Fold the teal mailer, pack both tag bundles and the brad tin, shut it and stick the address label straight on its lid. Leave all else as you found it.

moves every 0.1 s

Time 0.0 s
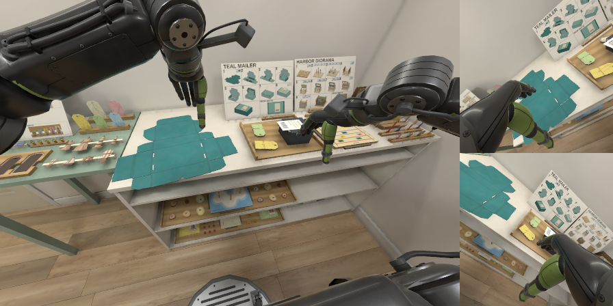C544 R560571332500600500477499597096t515488623i521606624m504606625r487607622l472604602e629538267 L481551341500600500523500403096t515512623i521394624m504394625r487393622l472396602e419524287

R499499499 L499499499
R499496499 L499496499
R499490499e500492500 L499490498e501491500
R499481498e500484500 L499482498e501483500
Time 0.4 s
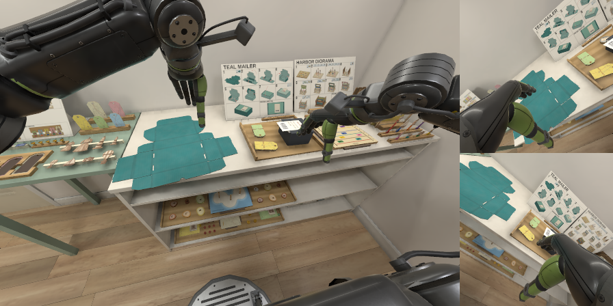C544 R560570332500600500477500597096t515488623i521606624m504606625r487607622l472604602e628538267 L481550341500600500523500403096t515512623i521394624m504394625r487393622l472396602e419525287

R499475499e500478500 L499475498e501478500
R499475499e500478500 L499475499e502478500
R499476499e500479500 L500476499e502478500
R499478498e500481500 L500479499e501480500
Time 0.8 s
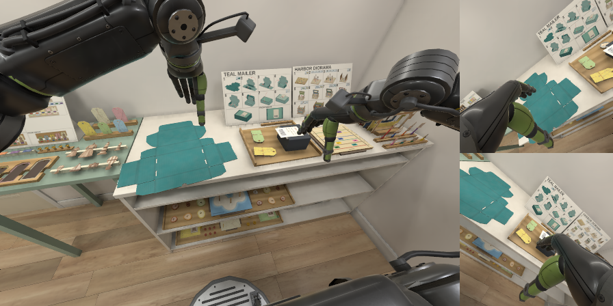C544 R560569332500600500477500597096t515488623i521606624m504606625r487607622l472604602e628537266 L481549341500600500523500403096t515512623i521394624m504394625r487393622l472396602e420524287

R500480499e501482500 L499480498e500481500
R499480499e501482500 L499480498e500481500
R499484499e501485501 L499484498e499483501
R499491498e501491501 L499491499e499488501
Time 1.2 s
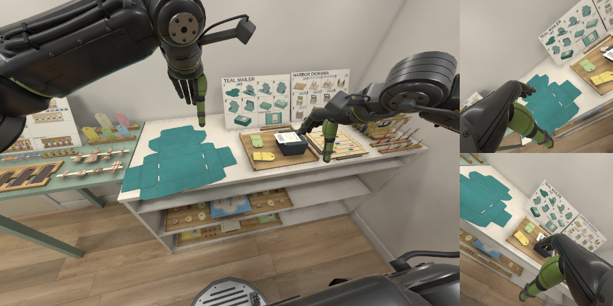C544 R560570332500600500477500597096t515488623i521606624m504606625r487607622l472604602e628538266 L481550341500600500523500403096t515512623i521394624m504394625r487393622l472396602e419525287

hold
R499499498
hold
hold
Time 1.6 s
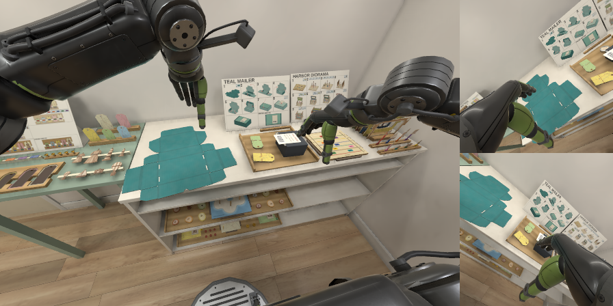C544 R560571332500600500477500597096t515488623i521606624m504606625r487607622l472604602e629538266 L481551341500600500523500403096t515512623i521394624m504394625r487393622l472396602e419524287

L499498498
B502506492
B507519477
B513534459
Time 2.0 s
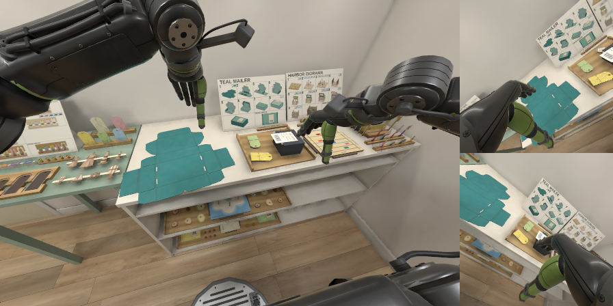C544 R559571332499600500477499597096t515488623i521606624m504606625r487607622l472604602e627537268 L480551341499600500523500403096t515512623i521394624m504394625r487393622l472396602e417524286

B518545445
B521550438
B521550438
B518544447
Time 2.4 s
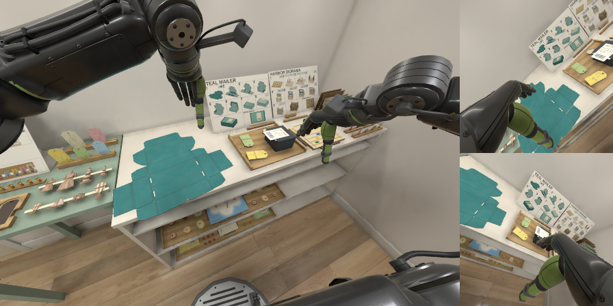C544 R560570332500600500477500597096t515488623i521606624m504606625r487607622l472604602e632536269 L481551341501600500523500403096t515512623i521394624m504394625r487393622l472396602e421524285

B513533460
B507517478
hold
hold
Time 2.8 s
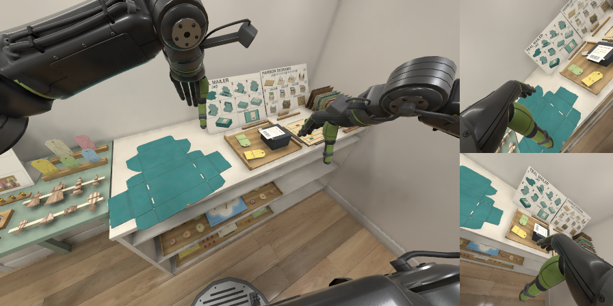C544 R561571332500600500477500597096t515488623i521606624m504606625r487607622l472604602e630539266 L482551341500600500523500403096t515512623i521394624m504394625r487393622l472396602e421524287

hold
hold
hold
hold
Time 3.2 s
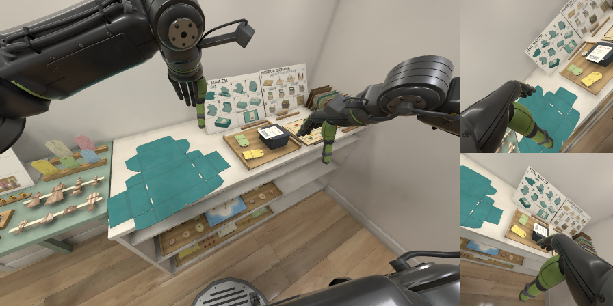C544 R559571332500600500477500597096t515488623i521606624m504606625r487607622l472604602e628537267 L481551341500600500523500403096t515512623i521394624m504394625r487393622l472396602e418524287

hold
hold
hold
hold
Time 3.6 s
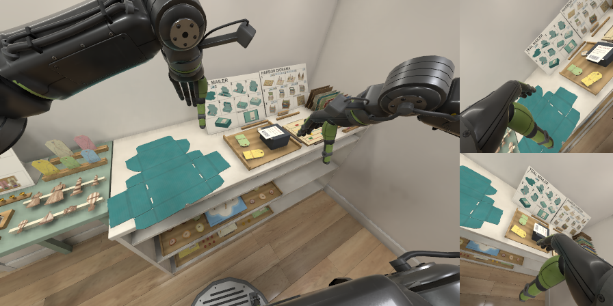C544 R560571332499600500477500597096t515488623i521606624m504606625r487607622l472604602e628538266 L481551341500600500523500403096t515512623i521394624m504394625r487393622l472396602e419524287

Lt507496501i500497499m500499500
Lt537474501i501491496m500491499r500496499
Lt557443487i503475486m500478495r499487495l497496497
Lt548419466i505470479m500462483r497472485l494491493
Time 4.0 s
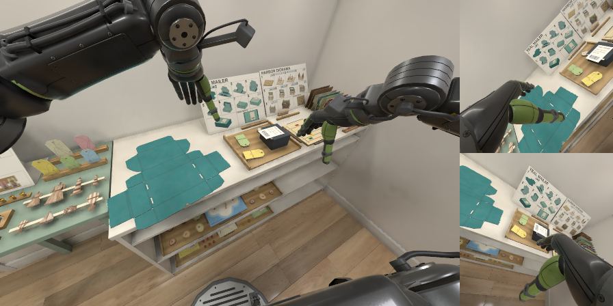C544 R560571332500600500477500597096t515488623i521606624m504606625r487607622l472604602e629538266 L481551341500600500523500403080t566472618i523378616m504376622r487383618l470394601e419524287

Lt508415454i504473478m500466480r496470480l490484486
Lt485442465i503485485m501480484l491484485
Lt480471482m501492492r498491491l494490489
Lt490490493r499496495
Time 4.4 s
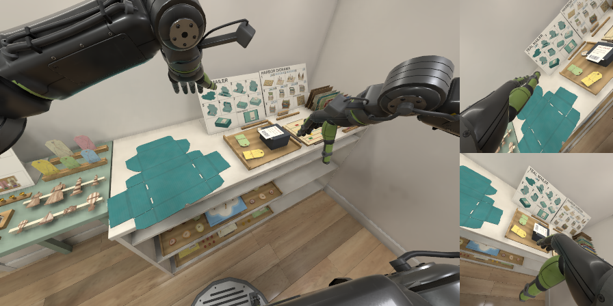C544 R560571332500600500477500597096t515488623i521606624m504606625r487607622l472604602e629538266 L481551341500600500523500403031t561400576i526360601m505348603r483357599l461379588e419524287

Lt493495497l499497497
Rt507504501i500503499m500501500
Rt537527501i501509496m500509499r500504499 Lt497499501
Rt557557487i503525486m500522495r499513495l497504497 Lt499500501l500499498
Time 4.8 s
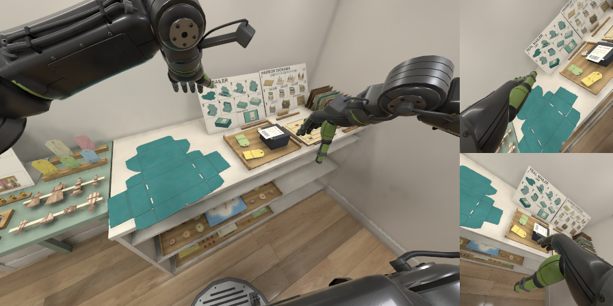C544 R560571332500600500477500597093t541503625i522611622m504613625r487610621l472605602e629538266 L481551341500600500523500403028t556396574i527360601m505347602r483355597l460377585e419524287

Rt548581466i505530479m500538483r497528485l494509493 Ll500500499
Rt508585454i504527478m500534480r496530480l490516486
Rt485558465i503515485m501520484r496520485l491516485
Rt479528484m501508492r498509491l494510489
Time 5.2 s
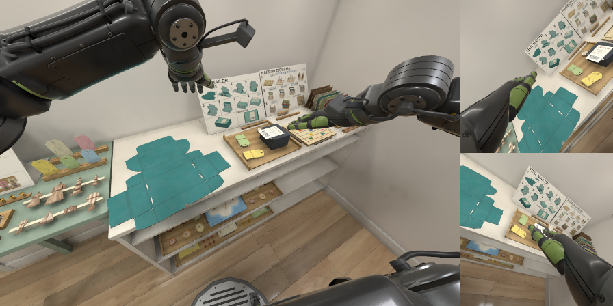C544 R560571332500600500477500597033t566597578i526640601m504651604r483642601l462620589e629538266 L481551341500600500523500403028t556396575i527360601m505347602r483355597l460377584e419524287

Rr499504495 Ll500500501
Rt493504499l499503497
hold
R497499498499501502500
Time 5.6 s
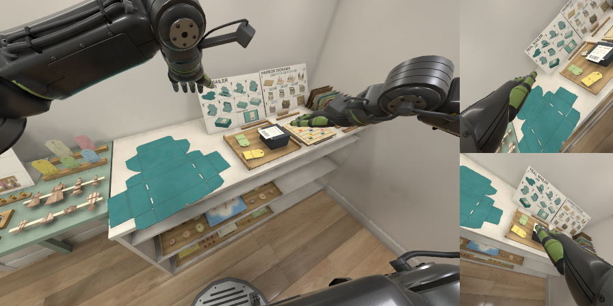C544 R560571332499600500477500597028t556603576i527640601m505653602r482645597l460623586e629538266 L481551341500600500523500403028t556396575i527360601m505347602r483355597l460377585e419524287

R494500497497502506500t499501499l500501498
R490501497496503510500l500500499 Ll500500499
R487502496494504515500
R484501495492506519500
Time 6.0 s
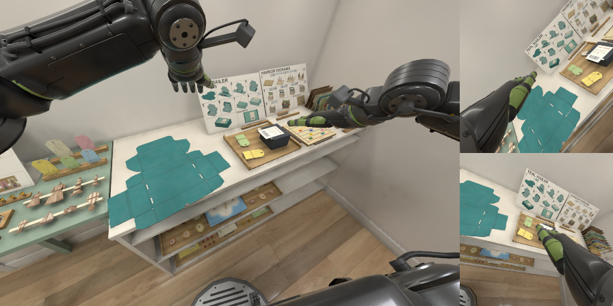C544 R555572330481598493482504598028t556604575i527640601m505653602r482645597l460623585e629541267 L481551341500600500523500403028t556396575i527360601m505347602r483355597l460377585e419524287

R480499495489507523500e503513499
R477496495487508527500l500500501e502514499
R475492496485510530500e502518500 Ll500500501
R474488497481511534500e502523501
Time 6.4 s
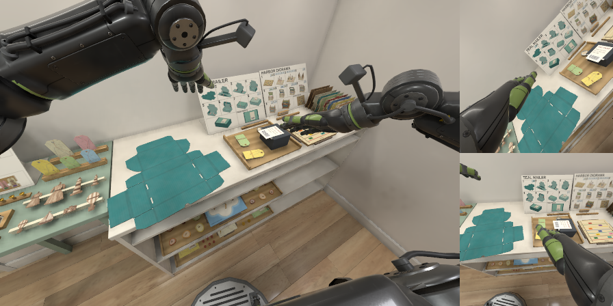C544 R544569328442579479491519598028t556604575i527640601m505653602r482645597l460623585e630547267 L481551341500600500523500403028t556396575i527360601m505347602r483355597l460377585e419524287

R474483499478512537500
R476477502475513540500
R479471506471514542500l500500499e498532505 Ll500500499
R484467512467514545500
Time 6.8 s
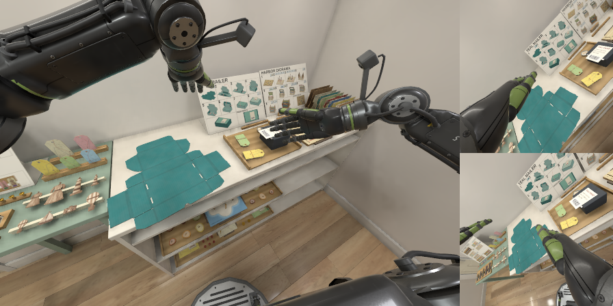C544 R533556330406520473487551585028t556604575i527640601m505653602r482645597l460623585e630558268 L481551341500600500523500403028t556396575i527360601m505347602r483355597l460377585e419524287

R490464518463513547500 Ll500500499
R498465525459511548500e493531507
R505467533455510549500e491532508 Li500497496
R512475540451508550500l500500501e487534511
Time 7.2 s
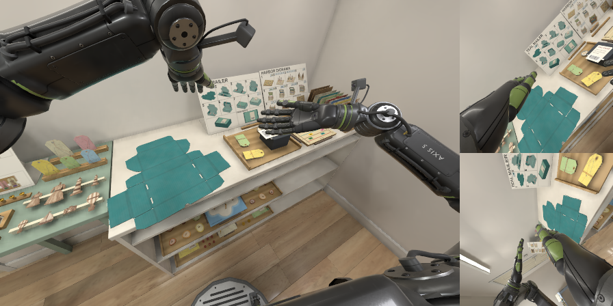C544 R533541341413451496457573553028t556604575i527640601m505653602r482645597l460623584e627572271 L481551341500600500523500403028t556396575i527360601m505347602r483355597l460377585e419524287

R517486546448505551500e484536512
R519499552444501552500e482535513
R516514554443498552500e480532515
R509529553442496551500i500503496l500500499
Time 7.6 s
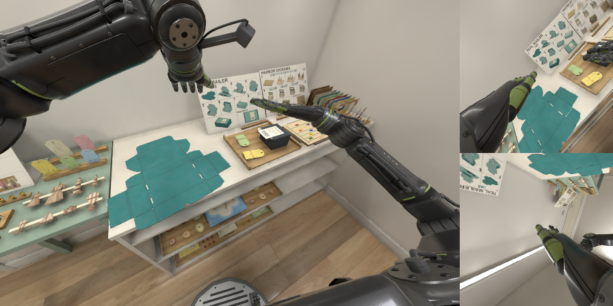C544 R543541370473428564405532497028t556604575i527640601m505653602r482645597l460623586e619586277 L481551341500600500523500403028t556396575i526360601m505347602r483355597l460377585e419524287

R500544550440492550500
R488553543441489549500l500500499
R476557533442487548500
R467553521445485546500
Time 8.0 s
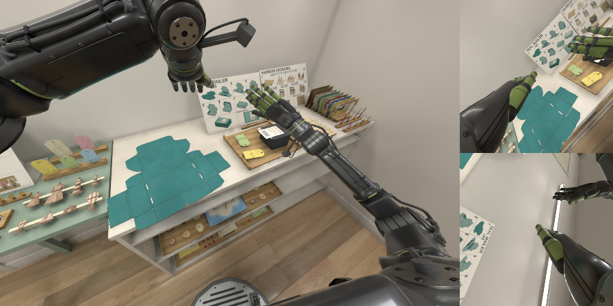C544 R540564387491484598410460485028t556604575i526640601m505653602r482645597l460623585e608598284 L481551341500600500523500403028t556396575i526360601m505347602r483355597l460377585e419524287

R462543510449484544500
R458534502451483544500
R454530498451484542500e476509515
R445535499449486533500e469507520
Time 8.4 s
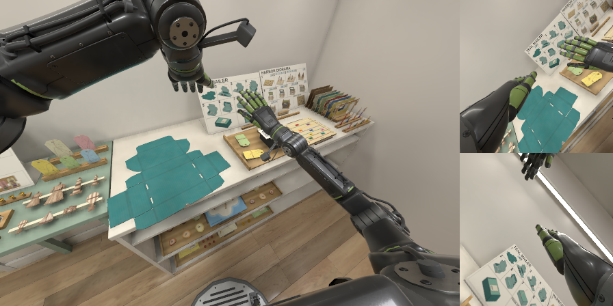C544 R518585390454545576459413527028t556604575i526640601m505653602r482645597l460623585e598603289 L481551341500600500523500403028t556396575i526360601m505347602r483355597l460377585e419524287

R439541501452489518500
R442541501462492502500
R452538499471495490500
R461533497477497485500e468489526
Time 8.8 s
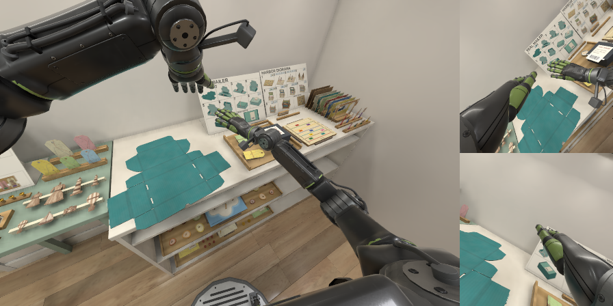C544 R495605388448577537455439565028t556604575i526640601m505653602r482645597l460623585e582604300 L481551341500600500523500403028t556396575i526360601m505347602r483355597l460377585e420524287

R467527494480498484500e469487524
R473522492482499483500
R477518490484499483500
R481514489486500484500
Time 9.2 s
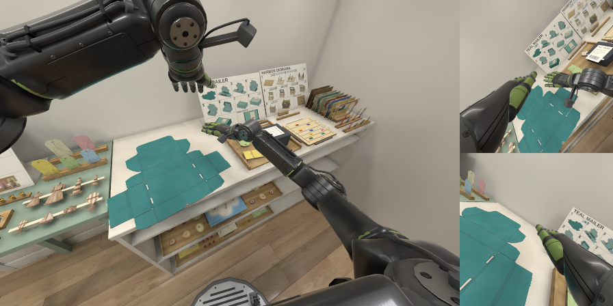C544 R484615384468594513443470576028t556604575i526640601m505653602r482645597l460623585e569598309 L481551340500600500523500403028t556396575i526360601m505347602r483355597l460377585e420524287

R484511489488501484500
R488507489490502485500
R492503490491503486500
R495501490492503487500
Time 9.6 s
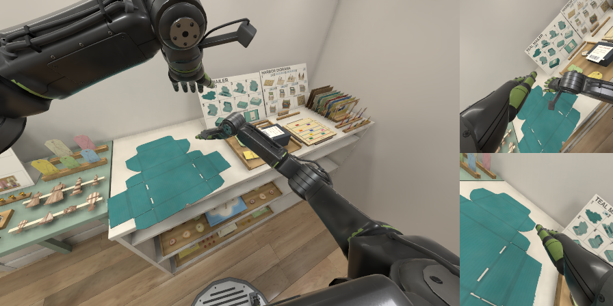C544 R480619379489599498442495581028t556604575i526640601m505653602r482645597l460623585e559592314 L481551340500600500523500403028t556396575i526360601m505347602r483355597l460377585e420524287

R496500491494502488500
R497499492495502490500
R499497493496502492500
R500497494498502493500
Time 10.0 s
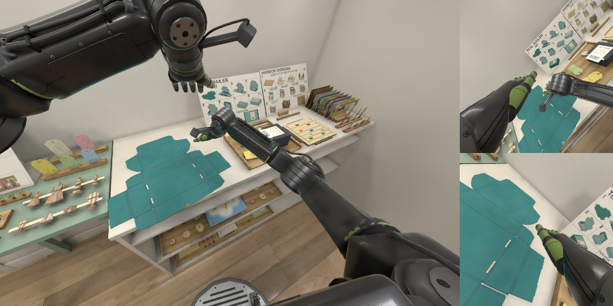C544 R480619376503600491444509583028t556604575i526640601m505653602r482645597l460623585e552588316 L482551340500600500523500403028t556396575i526360601m505347602r483355597l460377585e420524287

R500497496499501495500
R499498497499500497500
hold
hold
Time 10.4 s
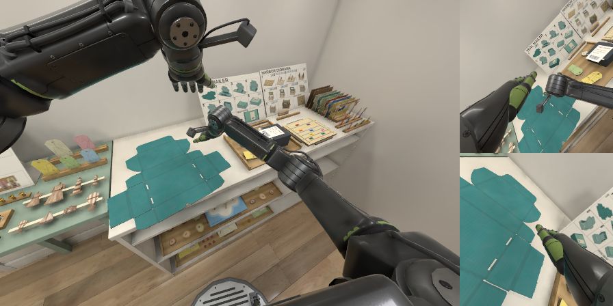C544 R480618375507599490445512583028t556604575i526640601m505653602r482645597l460623585e550586317 L482551340500600500523500403028t556396575i526360601m505347602r483355597l460377585e420524287

hold
hold
hold
R501498498
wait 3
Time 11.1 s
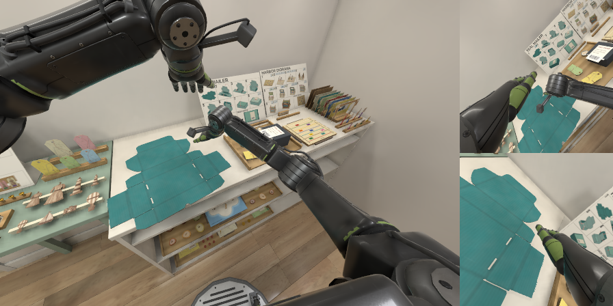C544 R480618375507599490445512583028t556604575i526640601m505653602r482645597l460623585e551586317 L481551340500600500523500403028t556396575i526360601m505347602r483355597l460377585e420524287

R500506499 L490508496
R500514499 L478518493499499500500
R499517498 L468526491499498499500
R499515498 L463530490499497499500
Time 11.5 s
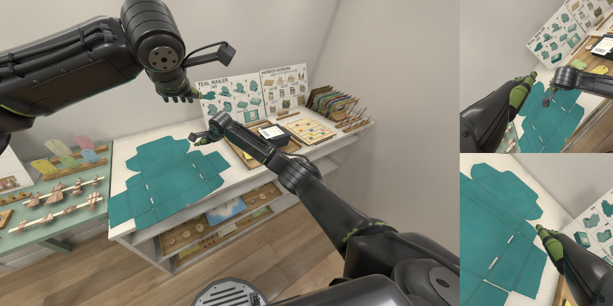C544 R480624375507599490445512583028t556604575i526640601m505653602r482645597l460623585e550588316 L472559338501600499525499403028t556396575i526360601m505347602r483355597l460377585e411528285

R499509499 L460533488498497500500
R500502499 L461533488498498500500e465521482
L462533489498498500500e466519479
L462533488498498499500
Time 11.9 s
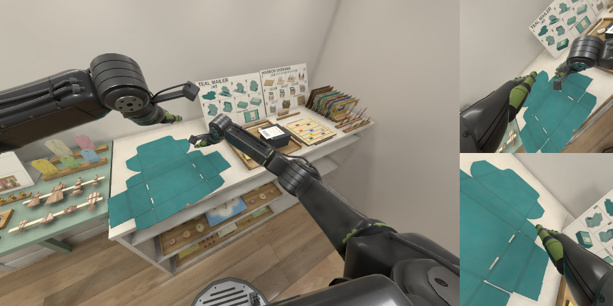C544 R480626375507599490445512583028t556604575i526640601m505653602r482645597l460623585e551589315 L455574333501600496528496404028t556396575i526360601m505347602r483355597l460377585e396538277

L462532489499498499500
L461533489499497500500
L462533489498497500500
L463533489498498500500
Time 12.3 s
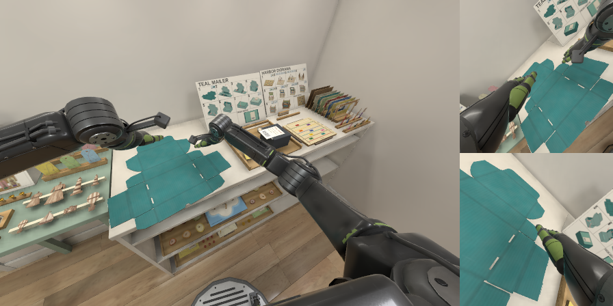C544 R480626375507599490445512583028t556604575i526640601m505653602r482645597l460623585e551589316 L440587329503600495532494405028t556396575i526360601m505347602r483355597l460377585e384547265

L463533489499498500500
L462533489499498500500
L462532489498498500500e484512469
L462533489498497500500e486510468
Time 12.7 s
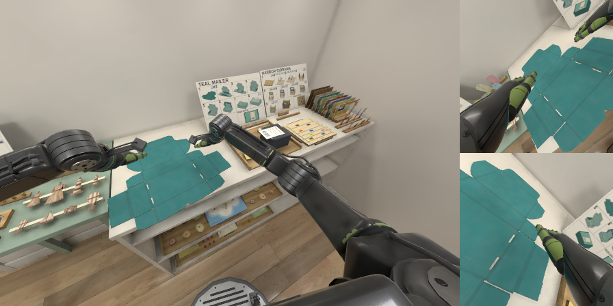C544 R480626375507599490445512583028t556604575i526640601m505653602r482645597l460623585e551589316 L422604323503600492534491407028t556396575i526360601m505347602r483355597l460377585e376555251

L463532489499497500500
L463533489499498500500
L462533489499498500500
L463532489499497499500
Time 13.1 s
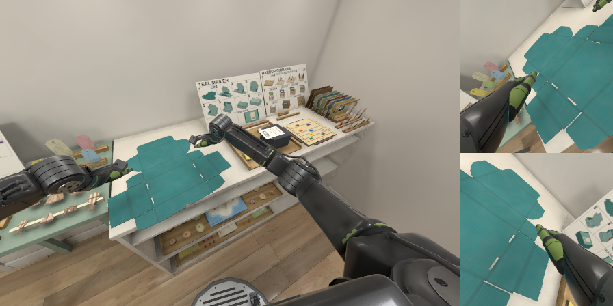C544 R480626375507599490445512583028t556604575i526640601m505653602r482645597l460623585e551589316 L405619319504599490538489408028t556396575i526360601m505347602r483355597l460377585e371559238

L469526491
L478519493499499500500
L489510496
hold
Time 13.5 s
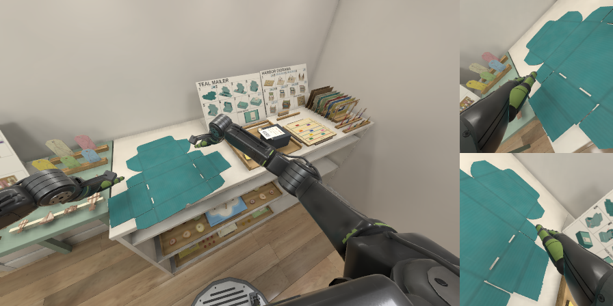C544 R480626375507599490445512583028t556604575i526640601m505653602r482645597l460623585e551589316 L397626316505599489539488409028t556396575i526360601m505347602r483355597l460377585e370561232

hold
hold
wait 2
L502497499
hold
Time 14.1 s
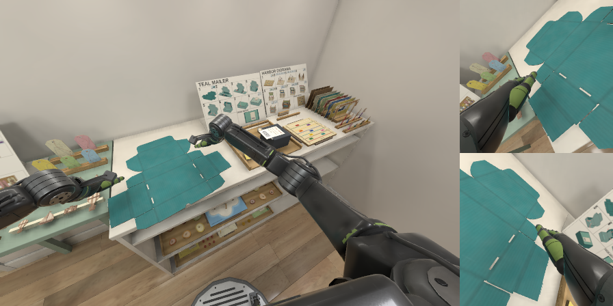C544 R480626375507599490445512583028t556604575i526640601m505653602r482645597l460623585e551589316 L397626316505599489539488409028t556396575i526360601m505347602r483355597l460377585e370561231

hold
hold
R503512498 L503512498
R505526497 L504526498
